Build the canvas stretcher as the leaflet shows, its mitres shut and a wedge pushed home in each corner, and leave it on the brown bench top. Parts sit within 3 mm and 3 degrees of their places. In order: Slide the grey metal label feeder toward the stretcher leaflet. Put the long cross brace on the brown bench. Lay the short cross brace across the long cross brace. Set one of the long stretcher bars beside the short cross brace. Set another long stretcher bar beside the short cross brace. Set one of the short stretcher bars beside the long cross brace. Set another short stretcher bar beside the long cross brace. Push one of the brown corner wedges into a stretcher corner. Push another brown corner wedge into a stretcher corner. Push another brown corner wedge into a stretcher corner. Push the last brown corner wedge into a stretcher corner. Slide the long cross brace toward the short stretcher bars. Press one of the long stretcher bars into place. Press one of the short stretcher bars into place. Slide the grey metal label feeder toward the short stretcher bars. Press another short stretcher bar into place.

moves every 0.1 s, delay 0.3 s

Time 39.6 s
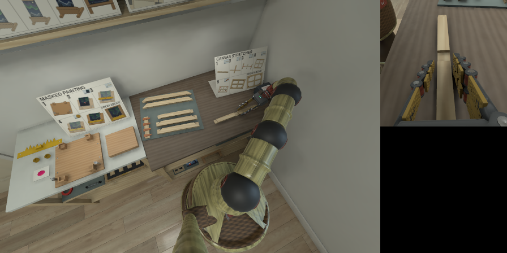C562 R605717399424557468461500592038e610616348

R440493498500502500500
R436497498500503500500
R436497497500503499500
R436497496500503499500
R436496497500503500500
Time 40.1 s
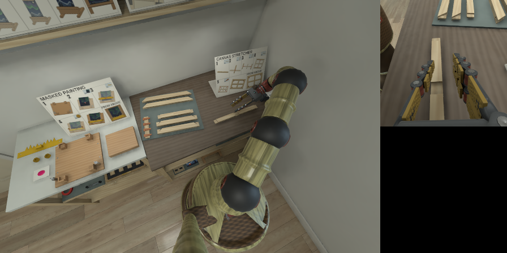C562 R587706399424558471464500593038e601597348

R436497497500503500500
R436497498501503500500
R436497498501503500500
R436497497500503500500
R436497497500503499500
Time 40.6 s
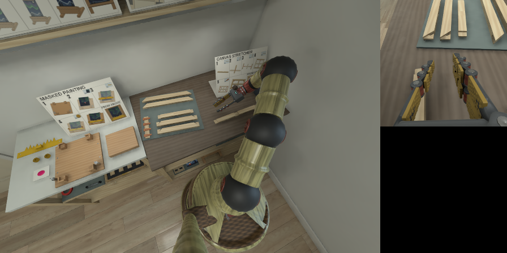C562 R556705398423559474469501595038e584586349

R436497497500503499500
R436497498501504500500
R437498498501504500500
R437498498501503500500
R441500498500503500500
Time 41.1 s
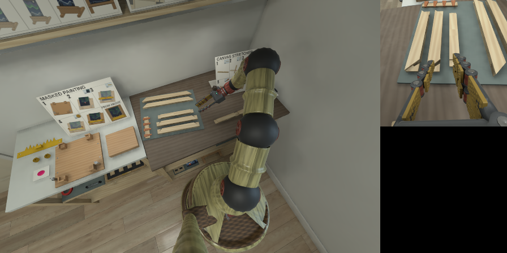C562 R524704397423560478473501596038e567579349

R456509498
R474518499
R490516500
hold
R501499499501501500500
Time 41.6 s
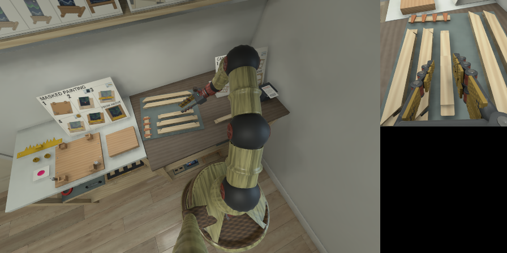C562 R496705396423561482477501597038e550577348

hold
hold
hold
hold
hold
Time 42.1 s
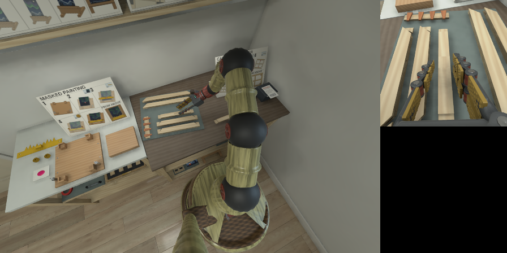C562 R492710396422560483478500598038e548580349

R502498500
hold
hold
R500499499
hold
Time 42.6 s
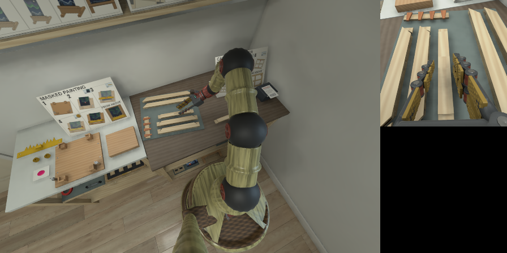C562 R493710396422561483478500598038e548580350

hold
R501504499
R501510499
R501514499501500500500
R501512500501500499500
R501509499
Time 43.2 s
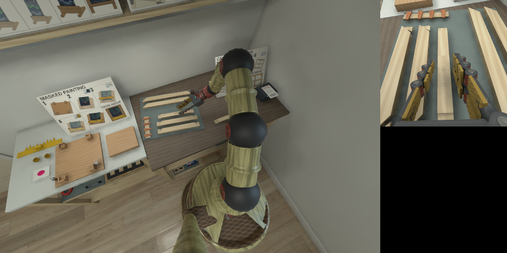C562 R493711397422561483478500598038e549581350

R501504499
R501501499
hold
R500498499500500500480
hold
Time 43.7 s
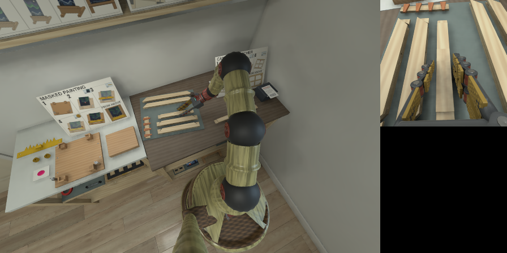C562 R493717396423561483478500598038e548585352

hold
hold
hold
hold
hold
hold
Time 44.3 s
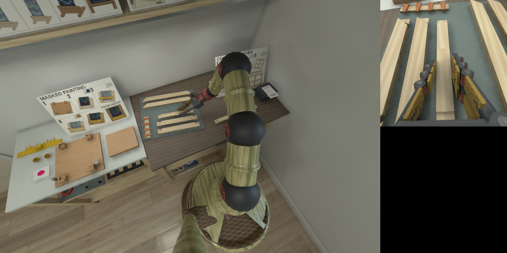C562 R493717397423561483478500598030e548585352

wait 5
R501498498
hold
hold
hold
R502482499
R508468499500501500500
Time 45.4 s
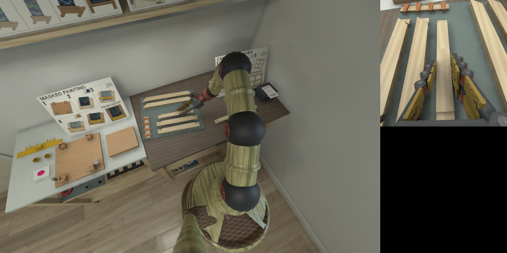C562 R493717396423561483478500598029e548585352

R524468498501508500500
R540482494500515501500
R552494493500520501500
R557498494499520500500
R558499494499520500500
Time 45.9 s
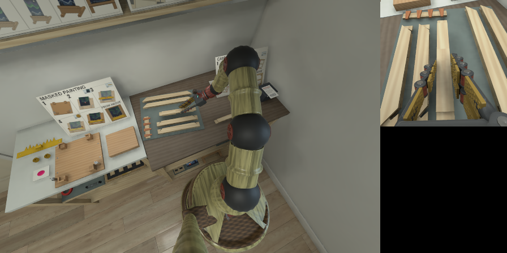C562 R499708396422562489485499599029e551577347

R557499494500520500500
R557499493500521500500
R557498493500521499500
R557499494499521499500
R557499494499521500500
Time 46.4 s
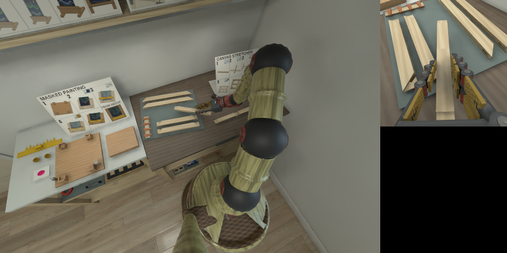C562 R527707393422561517521499598029e569570339

R557499495500522500500
R557499494500522499500
R557499494500522499500
R557499494500522500500
R557499495500522500500
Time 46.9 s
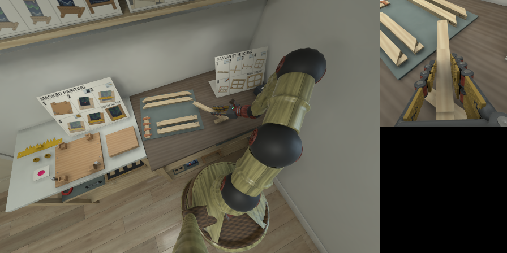C562 R556707391433560544555500583029e585567329

R558499495500522499500
R557499495500522499500
R554500495500522499500
R542508496500517500500
R527515498500511500500
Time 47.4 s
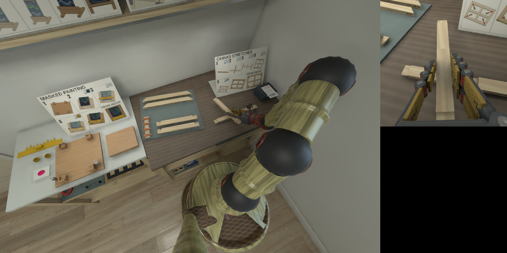C562 R585707388454560565582500557029e597565319

R512513500
R503505500
hold
R499497499500500499500
R499498499
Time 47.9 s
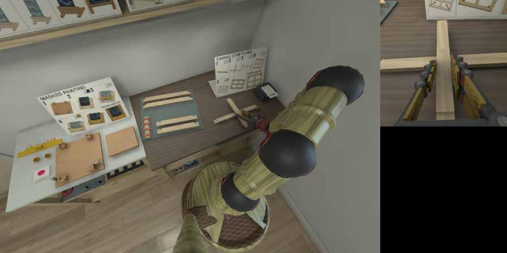C562 R600712387469560573592501539029e603569316

hold
hold
hold
hold
R498497499
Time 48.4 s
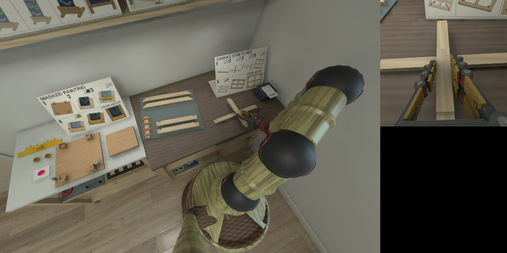C562 R600712387469561573592500539029e603569316

hold
hold
Re507501507
hold
hold
R499500499
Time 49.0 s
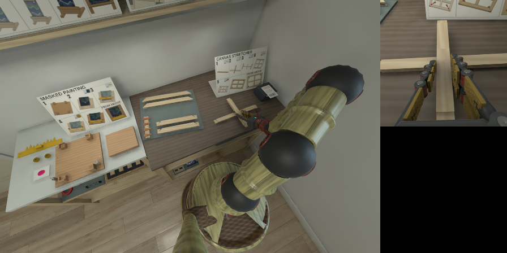C562 R600712387469561573592500539029e603569316

R499501498
R499502498
R500501498
R500501498
R499501499
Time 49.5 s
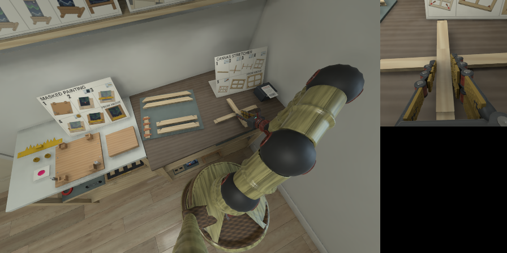C562 R600713387469561573592500539029e604569317

R499502499
R499501499
R500500499
R499500499
R499501499
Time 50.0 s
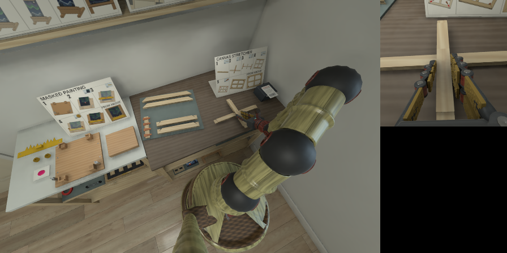C562 R600715387469561573592500539029e604571318

R499503499
R500503499
R500503498
R499503498
R499503499
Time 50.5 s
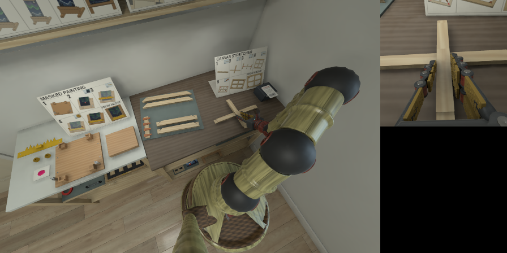C562 R600716387469561573592500539029e605572318

R499503499
R499501499
R499500498
R500500499
hold
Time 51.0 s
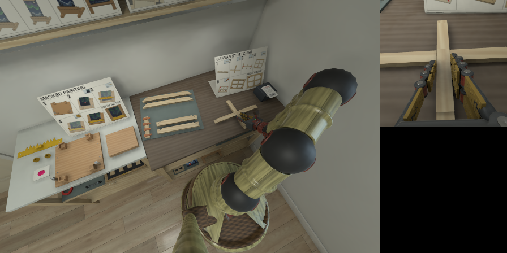C562 R600719387469561573592500539029e606574319

R499498499
R499498499
hold
hold
hold
hold
R499498499500500500510
R499498499500500500509
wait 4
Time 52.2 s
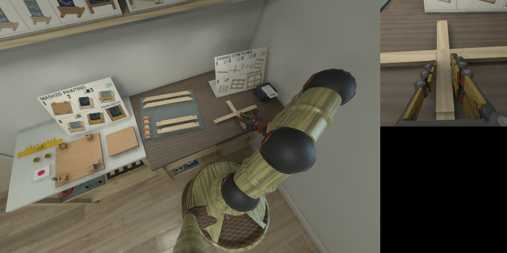C562 R600719387469561573592500539029e606575320

hold
hold
R499479499
R495461501500499500500
R479459507501494500500
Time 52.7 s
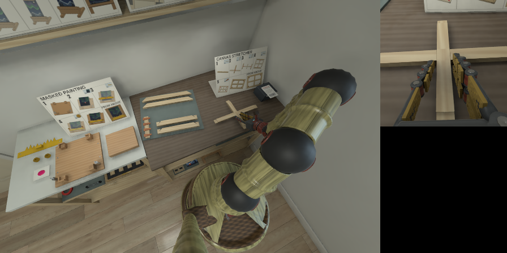C562 R600719387469561573592500539038e606575320

R460475513501487500508
R446490521501482501500
R440495525501480501500
R436498525501479501500
R435497524502479501500
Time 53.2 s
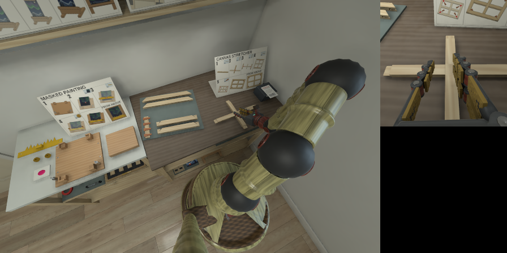C562 R592706390464560571589500546038e599564318

R436496523502479502500
R436496523501479502500
R436497524501480501500
R436497525501480501500
R436497525501480502500
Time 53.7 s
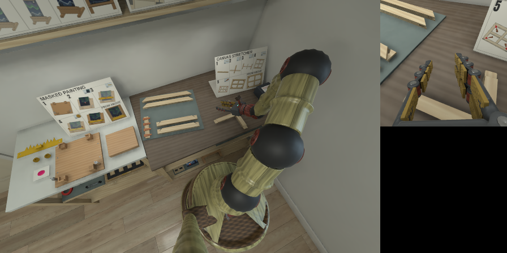C562 R562705402441559555568500573046e586567329

R437497525501480502500
R437497524501480502500
R437497524501480502500
R436497524501480502500
R436497525501481502500
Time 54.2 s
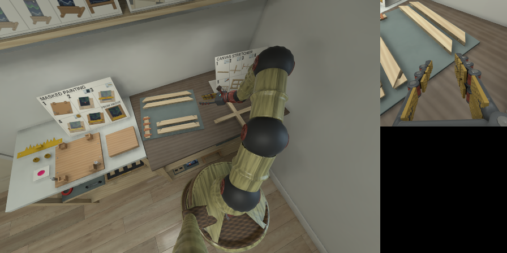C562 R530705415424557531539501592046e571574342

R437497525501481502500
R438497524501481502500
R438498524501481502500
R441500523501482501500
R455510517501487501500
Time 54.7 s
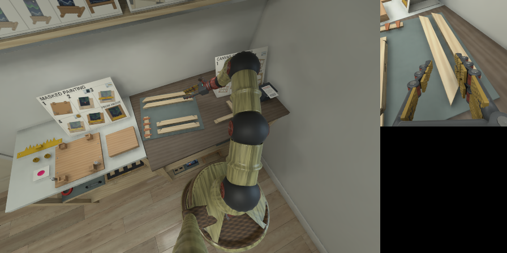C562 R499704427417555504505501600046e554587354

R472518510501493501500
R489515503500498502500
R498504500
R503498499501501501500
hold
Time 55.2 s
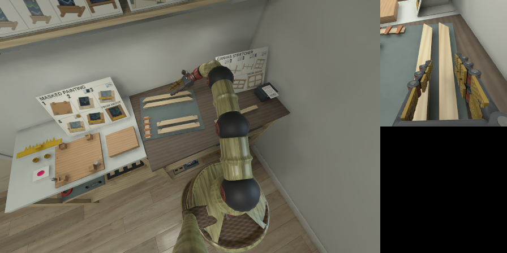C562 R475708437418555482479501598046e541609362

hold
R500499499500500500500
hold
R501500500
R503502501501500499500
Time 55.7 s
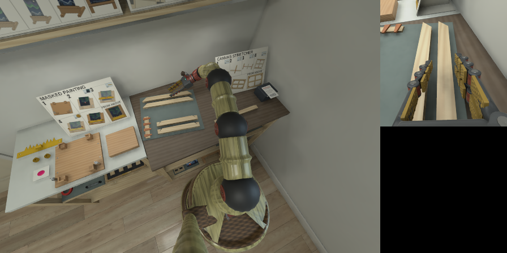C562 R474710437418554482479500598046e540612363

R503506501
R502509500
R501511498
R501510498
R501507499
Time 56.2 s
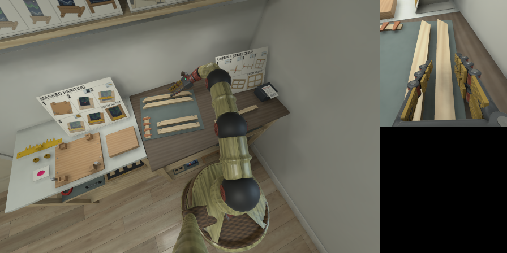C562 R474711438418555482478499598046e540613363

R501504499
hold
R500498499
R500498498500500500478
hold
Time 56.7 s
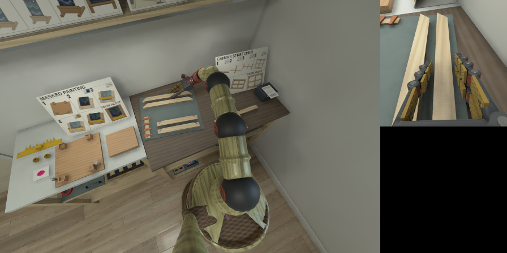C562 R474717438418555482478500598046e540617364

R501498499
R501498499
hold
hold
hold
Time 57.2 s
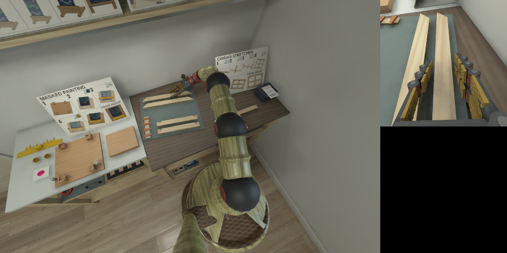C562 R474717438418555482478500598044e540618364

hold
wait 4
R502498498
hold
hold
hold
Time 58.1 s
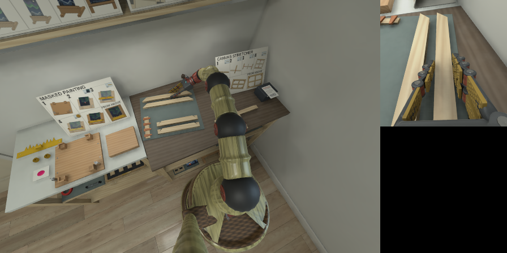C562 R474717438418555482478500598035e540618364

R503482497
R508468493
R520467483
R533481470500499500500
R542493463
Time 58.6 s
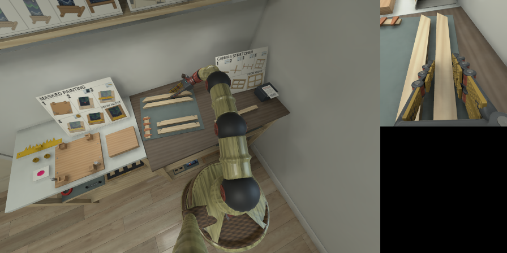C562 R475714437418555482479500598035e540616363

R546497463499498501500
R546499462499497501500
R547499462
R547498462500497500500
R547498462
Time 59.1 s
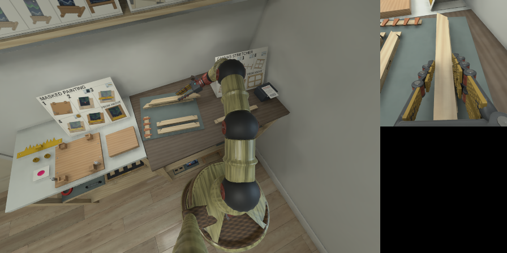C562 R493707423418555482478499598035e549597359

R547498463
R548499464499498500500
R549499465499497500500
R549499466499497500500
R549498467
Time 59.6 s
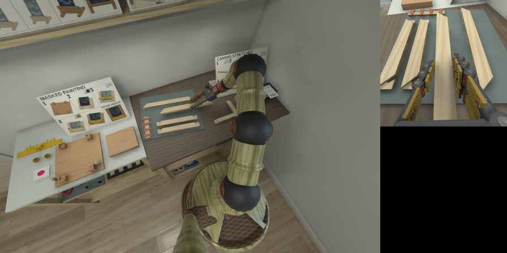C562 R513707406419555480476499597035e562588353

R549498467500498500500
R550499468500497500500
R551499470
R551499471499497500500
R551499471499497500500
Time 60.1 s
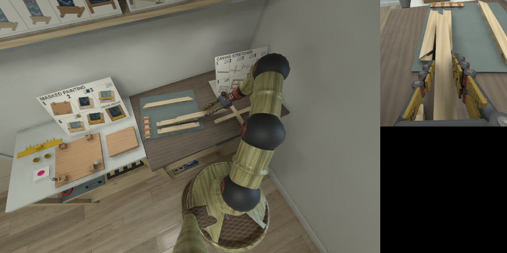C562 R540707388419554478473499596035e577583347

R552499473
R553499475500497500500
R555499477
R556499479499497500500
R557499482499497500500
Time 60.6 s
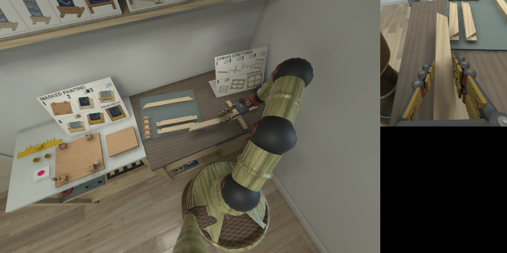C562 R566707375420554475470499595035e593582341

R557499485500497499500
R557499488500497499500
R557499491500497500500
R557500496500497500500
R554502499500497500500
